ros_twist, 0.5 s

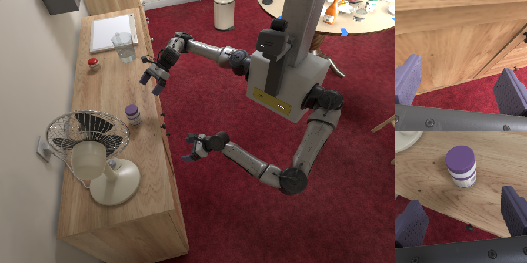R 477 -434 517, 82 -7 -56, -9 -100 0, 94. L 539 -145 338, 50 -71 -50, -82 -57 0, 94. Camera 920 381 1301, -40 -46 -79, -69 72 -7

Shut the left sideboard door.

finished: true
